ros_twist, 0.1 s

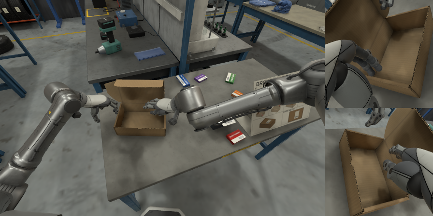R 521 27 156, 1 0 -100, 62 79 0, 40, tips 30 104 101, 29 155 104, 5 166 110, -19 156 105. L 545 300 138, 0 -1 -100, -72 69 0, 74, tips 11 -6 134, 25 -96 135, 6 -96 135, -11 -43 71. Base. Head 3 49. Camera 133 6 697, 65 4 -76, 6 -100 0

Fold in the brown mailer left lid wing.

right_twist: {linear: {x: 0.000, y: 0.000, z: 0.000}, angular: {x: 0.00, y: 0.00, z: 0.00}}
right_gripper: {position: 0.039}
right_thumb: {thumb_x: 0.000, thumb_y: 0.000, thumb_z: 0.000}
right_index: {index_x: 0.000, index_y: 0.000, index_z: 0.000}
right_middle: {middle_x: 0.000, middle_y: 0.000, middle_z: 0.000}
right_ring: {ring_x: 0.000, ring_y: 0.000, ring_z: 0.000}
left_twist: {linear: {x: -0.004, y: 0.053, z: 0.005}, angular: {x: -0.01, y: -0.02, z: 0.15}}
left_gripper: {position: 0.073}
left_thumb: {thumb_x: 0.000, thumb_y: 0.000, thumb_z: 0.000}
left_index: {index_x: 0.000, index_y: 0.000, index_z: 0.000}
left_middle: {middle_x: 0.000, middle_y: 0.000, middle_z: 0.000}
left_ring: {ring_x: 0.000, ring_y: 0.000, ring_z: 0.000}
cmd_vel: {linear: {x: 0.000, y: 0.000}, angular: {z: 0.00}}
head: {pan: 0.00, tilt: 0.00}
